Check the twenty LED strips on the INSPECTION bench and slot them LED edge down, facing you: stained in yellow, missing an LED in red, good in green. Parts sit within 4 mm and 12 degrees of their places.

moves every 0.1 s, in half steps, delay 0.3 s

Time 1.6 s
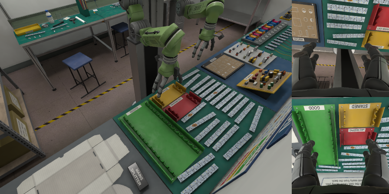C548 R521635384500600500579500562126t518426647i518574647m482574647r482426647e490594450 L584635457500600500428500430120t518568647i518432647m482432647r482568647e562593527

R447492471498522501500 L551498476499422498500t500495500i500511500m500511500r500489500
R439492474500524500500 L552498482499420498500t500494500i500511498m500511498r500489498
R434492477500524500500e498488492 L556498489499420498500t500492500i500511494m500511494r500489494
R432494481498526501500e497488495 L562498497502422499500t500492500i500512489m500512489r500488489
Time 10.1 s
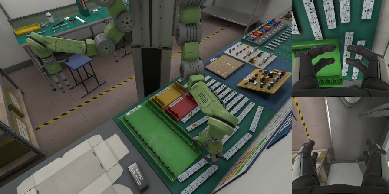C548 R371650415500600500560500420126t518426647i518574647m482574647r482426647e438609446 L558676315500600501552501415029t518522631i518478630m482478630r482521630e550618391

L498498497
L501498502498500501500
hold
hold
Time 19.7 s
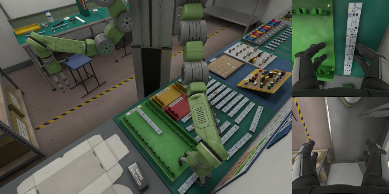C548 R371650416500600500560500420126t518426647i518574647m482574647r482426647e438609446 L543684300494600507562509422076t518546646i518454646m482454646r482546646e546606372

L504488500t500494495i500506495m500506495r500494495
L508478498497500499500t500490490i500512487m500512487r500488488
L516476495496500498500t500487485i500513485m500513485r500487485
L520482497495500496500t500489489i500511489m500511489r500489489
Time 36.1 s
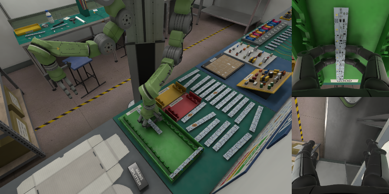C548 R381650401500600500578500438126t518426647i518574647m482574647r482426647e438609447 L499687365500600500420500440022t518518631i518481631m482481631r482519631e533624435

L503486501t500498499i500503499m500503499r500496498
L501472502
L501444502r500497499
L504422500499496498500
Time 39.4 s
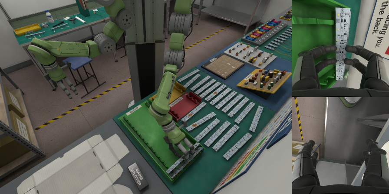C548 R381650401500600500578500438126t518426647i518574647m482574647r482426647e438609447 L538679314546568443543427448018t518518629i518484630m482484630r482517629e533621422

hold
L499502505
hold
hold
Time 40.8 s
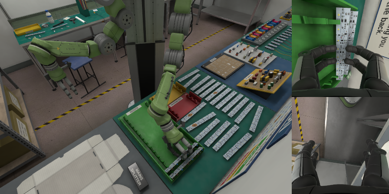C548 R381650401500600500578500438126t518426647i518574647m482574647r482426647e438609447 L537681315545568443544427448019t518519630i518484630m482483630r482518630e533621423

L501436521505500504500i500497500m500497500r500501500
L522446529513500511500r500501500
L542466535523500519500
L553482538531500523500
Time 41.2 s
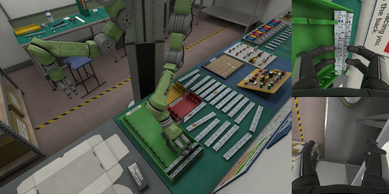C548 R381650401500600500578500438126t518426647i518574647m482574647r482426647e438609447 L535675318545569443544428447026t518522630i518481630m482480630r482521630e533623425

L556488538532500525500i500499500
L555492539532500525500
L555496539531500523500
L556498541531500523500
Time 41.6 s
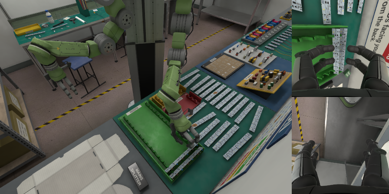C548 R381650401500600500578500438126t518426647i518574647m482574647r482426647e438609447 L543669325534583456553444436028t518522630i518479630m482478630r482522630e538623428

L558502544531500523500
L564506547531500523500
L569512552531500523500
L570518553526500519500
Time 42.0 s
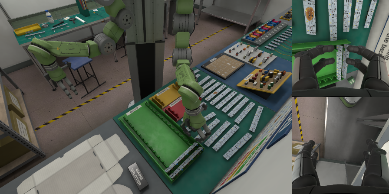C548 R381650401500600500578500438126t518426647i518574647m482574647r482426647e438609447 L553668334519595475560469426029t518522630i518478630m482478630r482522630e544622426

L568524554519500516500
L561528550513500511500
L553530545509500506500
L540526534
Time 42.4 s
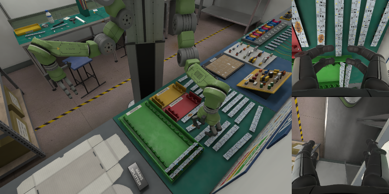C548 R381650401500600500578500438126t518426647i518574647m482574647r482426647e438609447 L567672345504600494562493422029t518522630i518478630m482478630r482522630e551620424

L526518524503500501500
L513508511
L505502504
hold
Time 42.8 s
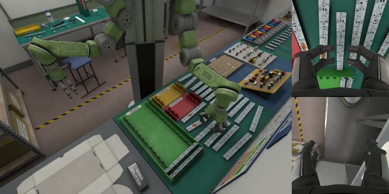C548 R381650401500600500578500438126t518426647i518574647m482574647r482426647e438609447 L576677352499600499562500422029t518522630i518478630m482478630r482522630e556621427

hold
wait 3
L499500503
hold
hold
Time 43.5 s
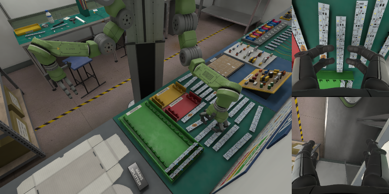C548 R381650401500600500578500438126t518426647i518574647m482574647r482426647e438609447 L578678353499600500563500422029t518522630i518478630m482478630r482522630e556621427

L498498501
hold
L498500501
L497510499
L495520499
L493530497499500498500
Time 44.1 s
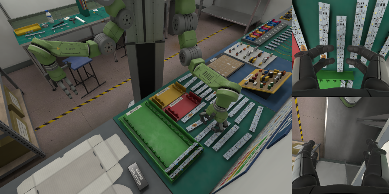C548 R381650401500600500578500438126t518426647i518574647m482574647r482426647e438609447 L578678353499600500563500422029t518522630i518478630m482478630r482522630e556621427

L493536497
L497534499
L498526501
L501514502
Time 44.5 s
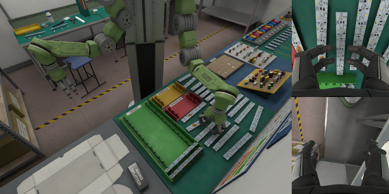C548 R381650401500600500578500438126t518426647i518574647m482574647r482426647e438609447 L577682353500600500562500422029t518522630i518478630m482478630r482522630e555622427

hold
Lt500500501
hold
hold
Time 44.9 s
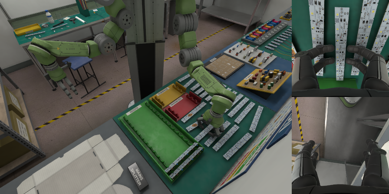C548 R381650401500600500578500438126t518426647i518574647m482574647r482426647e438609447 L576688352500600500562500422028t518522630i518478630m482478630r482522630e555622427

Lt500500501
hold
hold
Lt500496501i500504501m500505501r500495501
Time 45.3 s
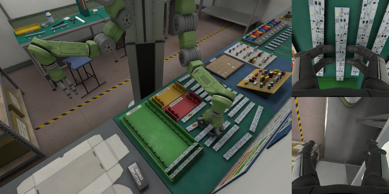C548 R381650401500600500578500438126t518426647i518574647m482574647r482426647e438609447 L576688352500600500562499422028t518522630i518478630m482478630r482522630e555622427

L504502502m500505500
Lt500496500i500505500r500495500
Lt500497500i500505500r500495500
Lt500501500i500503499m500503499r500497499
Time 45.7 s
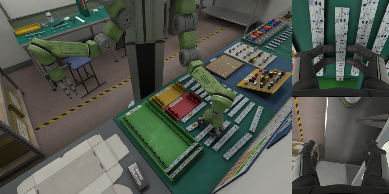C548 R381650401500600500578500438126t518426647i518574647m482574647r482426647e438609447 L576688352501600499562499422025t518520630i518480631m482480631r482520631e555622427

Lt500499498i500505497m500506497r500494497
hold
L499500503m500505498r500495497
L499490503
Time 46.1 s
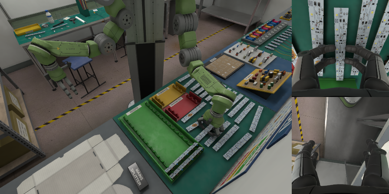C548 R381650401500600500578500438126t518426647i518574647m482574647r482426647e438609447 L576688352500600499562499422021t518518631i518482631m482482631r482518631e555622427

L501474502t500499500
L501450502i500503499
L497428499497500499500
L481424488491500494500
L462432472483500487500
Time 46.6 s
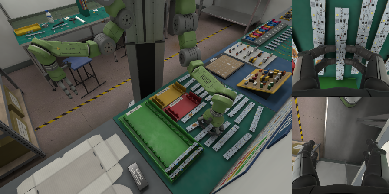C548 R381650401500600500578500438126t518426647i518574647m482574647r482426647e438610447 L576687353500600500562500422019t518518629i518483630m482483630r482517630e555622427

L445454461477500481500
L437474454473500479500
L432488450472500477500
L434496449472500477500
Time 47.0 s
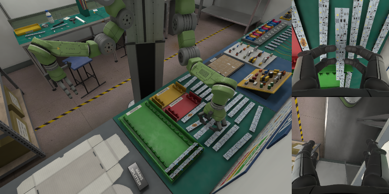C548 R381650401500600500578500438126t518426647i518574647m482574647r482426647e438609447 L574673351503600495562494422019t518518630i518483630m482483630r482517630e553621428

L435500451471500476500
L435500451469500477500
L433500452469500477500
L435502451469500477500
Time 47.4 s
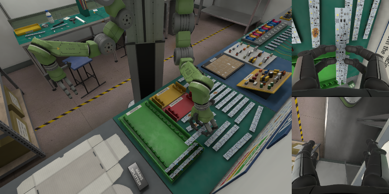C548 R381650401500600500578500438126t518426647i518574647m482574647r482426647e438609447 L561668340519595477560470425019t518518630i518483630m482483630r482517630e546623431

L435504451469502477500
L437508451470502478500
L447522460475502482500
L462536472483500487500
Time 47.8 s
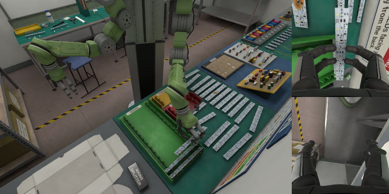C548 R381650401500600500578500438126t518426647i518574647m482574647r482426647e438609447 L546668328536582456552443436019t518518630i518483630m482483630r482517630e540624431

L483540487489500493500
L496532498
L502518503
L504504502
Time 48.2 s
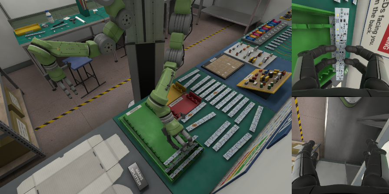C548 R381650401500600500578500438126t518426647i518574647m482574647r482426647e438610447 L536671319545569444543428446019t518518630i518483630m482483630r482517630e533623427

hold
hold
L501500502
hold
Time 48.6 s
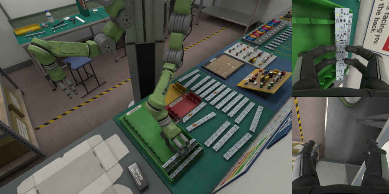C548 R381650401500600500578500438126t518426647i518574647m482574647r482426647e439609447 L534676318546566441542425448019t518518630i518483630m482483630r482517630e533623426

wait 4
L503498501
hold
hold
hold
L500504507
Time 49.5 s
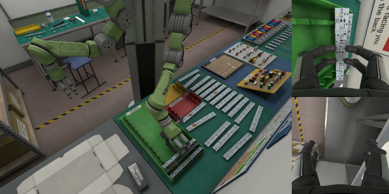C548 R381650401500600500578500438126t518426647i518574647m482574647r482426647e438609447 L535676318546566441542425448019t518518630i518483630m482483630r482517630e533623426

L496510512500498500500
L492516514
L491514512
L493514511
L495512510
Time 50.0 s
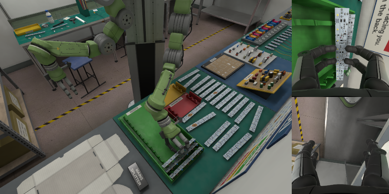C548 R381650401500600500578500438126t518426647i518574647m482574647r482426647e438609447 L534678319547567442542425449019t518518630i518483630m482483630r482517630e533623427

L496508509500500500500i500502499
hold
Lt500498499
hold
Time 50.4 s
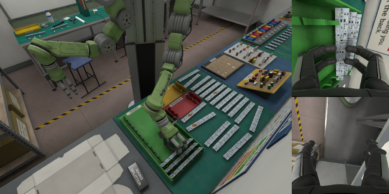C548 R381650401500600500578500438126t518426647i518574647m482574647r482426647e438609447 L532681321547566442542425449019t518518630i518484630m482484630r482517630e532623428

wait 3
Lt500499500i500501500m500502500r500497499
Lt500500501i500499500m500501500r500499500
L501502506t500501500m500499500r500501500
L501500506t500502500i500498500m500498500r500502500
L497492511t500503500i500497500m500496500r500503500
L492478514t500503500i500496500m500496500
L491456515t500502500i500497500r500502500
L499440517502500503500i500497500m500498500
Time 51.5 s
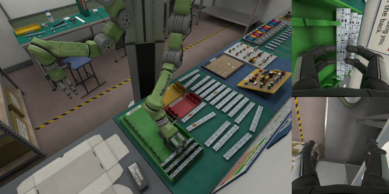C548 R381650401500600500578500438126t518426647i518574647m482574647r482426647e438609447 L532681322547566442542425449021t518520630i518483630m482483630r482519631e532624428

L526444519513500511500m500498500
L552462524523498519500
L567478525528498523500t500499500
L570488525529500524500
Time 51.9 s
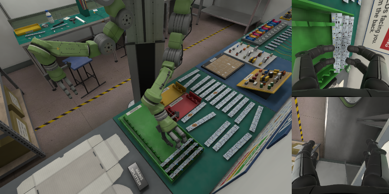C548 R381650401500600500578500438126t518426647i518574647m482574647r482426647e438609447 L531672325545568442543427447028t518523630i518479630m482479630r482522631e533625431

L570492525529500524500
L570494525528500523500
L570498525528500523500
L571500527529500524500
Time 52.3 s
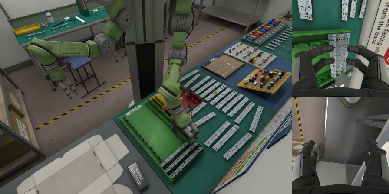C548 R381650401500600500578500438126t518426647i518574647m482574647r482426647e438609447 L544668330533584458553446435028t518522630i518478630m482478630r482522631e539624432

L576502528531498523500
L582506530530498522500
L585510532526500519500
L586516534523500519500
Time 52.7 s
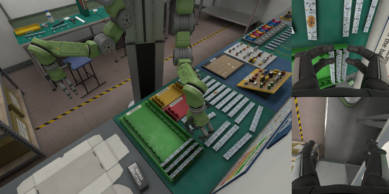C548 R381650401500600500578500438126t518426647i518574647m482574647r482426647e438609447 L558668336518595476560470426028t518522630i518478630m482478630r482522631e545622428

L582520534518500515500
L575522531513500511500
L567524529508500505500
L560524525504500502500
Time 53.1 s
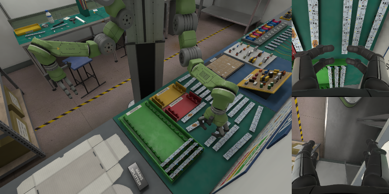C548 R381650401500600500578500438126t518426647i518574647m482574647r482426647e438609447 L575671343504600494563493423028t518522630i518478630m482478630r482522631e554618422

L545518520
L530514514
L515508509
hold
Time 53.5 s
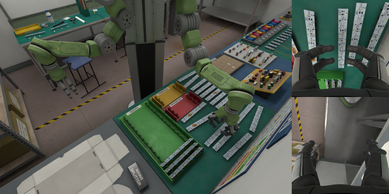C548 R381650401500600500578500438126t518426647i518574647m482574647r482426647e438609447 L588677348499600499563500423028t518522630i518478630m482478630r482522631e561617421

hold
hold
hold
hold
hold
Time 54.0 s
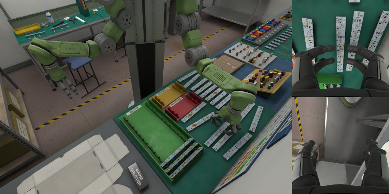C548 R381650401500600500578500438126t518426647i518574647m482574647r482426647e438609447 L591678349500600499563500423028t518522630i518478630m482478630r482522631e562617421

L498498501
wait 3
L497508499
L493520497
L492532495502498499500
L493538497
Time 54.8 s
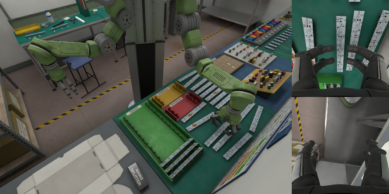C548 R381650401500600500578500438126t518426647i518574647m482574647r482426647e438609447 L591678349500600499563500423028t518522630i518478630m482478630r482522631e562617421

L496534498500500500500
L499526503
L501512502
hold
